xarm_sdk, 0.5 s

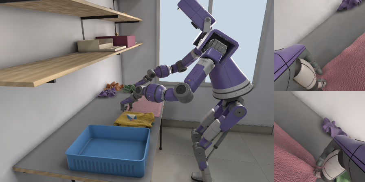R 609 -225 22, 10 2 -99, 98 16 11, 0, tips 16 36 124, 16 58 125, 7 43 69, -10 41 61. L 610 187 22, 11 -2 -99, -98 14 -11, 5, tips 15 -33 124, 15 -61 126, 6 -44 70, -10 -40 65. Base. Camera 272 1299 569, 21 -92 -32, -98 -21 -3
right.set_servo_cartesian([609.4, -224.9, 21.6, 173.9, 0.0, 99.4])
right.set_gripper_position(0)
right.move_thumb(15.6, 35.9, 123.7)
right.move_index(16.4, 58.3, 124.6)
right.move_middle(6.7, 43.2, 69.2)
right.move_ring(-9.9, 40.9, 61.3)
left.set_servo_cartesian([609.9, 187.5, 21.8, -173.7, -0.4, -98.3])
left.set_gripper_position(43)
left.move_thumb(14.5, -32.6, 124.5)
left.move_index(15.3, -61.3, 125.8)
left.move_middle(6.4, -43.8, 70.4)
left.move_ring(-9.8, -40.3, 65.3)
base.move(0.0, 0.0, 0.0)

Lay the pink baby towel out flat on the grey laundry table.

right.set_servo_cartesian([609.4, -225.0, 21.5, 173.9, 0.0, 99.4])
right.set_gripper_position(88)
right.move_thumb(14.9, 29.2, 124.5)
right.move_index(15.1, 64.3, 125.8)
right.move_middle(5.7, 43.2, 73.4)
right.move_ring(-9.9, 40.5, 66.3)
left.set_servo_cartesian([609.8, 187.5, 21.7, -173.7, -0.4, -98.3])
left.set_gripper_position(85)
left.move_thumb(14.7, -29.2, 124.2)
left.move_index(14.6, -64.5, 125.5)
left.move_middle(6.4, -43.7, 73.2)
left.move_ring(-9.8, -40.4, 65.3)
base.move(-0.1, 0.0, 0.0)
